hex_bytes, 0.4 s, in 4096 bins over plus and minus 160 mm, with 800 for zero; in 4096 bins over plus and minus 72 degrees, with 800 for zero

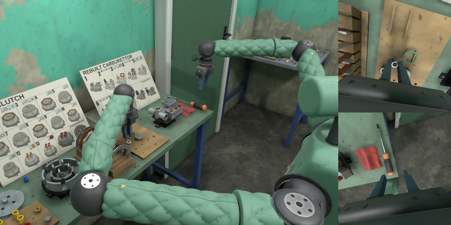R 199 654 1370, 0 100 0, 63 0 78, 46. L -177 745 1033, 0 100 0, 62 0 79, 17. Base. Camera 1626, 1 52 86, 100 -2 0

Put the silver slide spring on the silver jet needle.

8008008008008008009567F7860715800800800FEE800800800
